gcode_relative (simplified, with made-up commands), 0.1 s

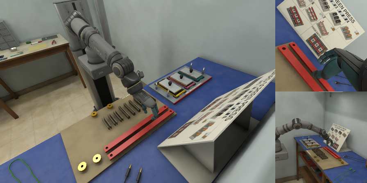R 667 -37 864, 4 0 -100, 99 13 4, 30, tips 13 18 105, 20 61 106, 5 61 105. Base. Camera 941 -258 1288, -65 41 -64, 59 80 -9

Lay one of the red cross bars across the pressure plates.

G91 G1 X4.2 Y-9.4 Z-6.7 A0.1 B-0.1 C-1.1 S30.5
